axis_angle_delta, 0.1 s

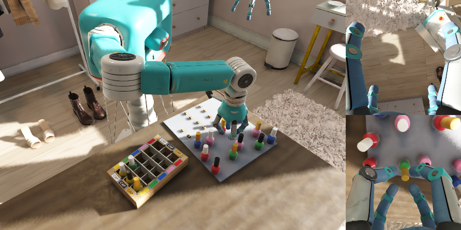R 506 -353 124, 4 0 -100, 94 33 4, 28, tips 0 -21 123, 21 0 123, 0 21 123, -21 0 123. L 476 194 301, 0 0 -100, 0 -100 0, 126, tips 0 73 123, 73 0 123, 0 -73 123, -73 0 123. Base. Camera 518 -907 692, -25 69 -68, 94 33 -1

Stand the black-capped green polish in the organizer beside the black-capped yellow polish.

right position: 5.3 3.3 -0.1; rotation: -0.08 -0.99 0.08 0.4; gripper: 2.8; thumb: 0.0 0.0 0.0; index: 0.1 0.0 0.0; middle: 0.0 0.0 0.0; ring: 0.0 0.0 0.0
left position: 0.0 0.0 0.0
base: 0.0 0.0 0.0
